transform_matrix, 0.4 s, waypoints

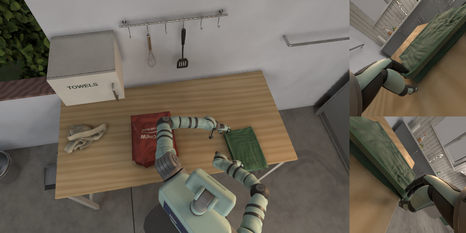R 437 51 826, 9 -20 -98, 85 -49 18, 22, tips 12 24 104, 17 60 104, 3 57 104. L 546 273 826, 15 -9 -98, -86 49 -17, 26, tips 13 -21 105, 18 -57 105, 4 -64 105. Base. Camera -133 -39 2335, 29 36 -89, 78 -62 0
right matrix: 0.513 0.854 0.091 0.437 0.849 -0.489 -0.200 0.051 -0.127 0.180 -0.976 0.826; gripper: 0.022; thumb: 0.012 0.024 0.104; index: 0.017 0.060 0.104; middle: 0.003 0.057 0.104
left matrix: -0.497 -0.855 0.149 0.546 -0.868 0.489 -0.087 0.273 0.002 -0.173 -0.985 0.826; gripper: 0.026; thumb: 0.013 -0.021 0.105; index: 0.018 -0.057 0.105; middle: 0.004 -0.064 0.105
base: 0.000 0.000 0.000

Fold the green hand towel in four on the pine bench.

right matrix: 0.505 0.860 0.072 0.429 0.856 -0.488 -0.172 0.055 -0.113 0.149 -0.982 0.825; gripper: 0.044; thumb: 0.012 0.013 0.104; index: 0.017 0.071 0.104; middle: 0.004 0.076 0.104
left matrix: -0.497 -0.858 0.129 0.545 -0.868 0.491 -0.074 0.276 0.000 -0.149 -0.989 0.828; gripper: 0.043; thumb: 0.013 -0.013 0.105; index: 0.017 -0.069 0.105; middle: 0.004 -0.074 0.104
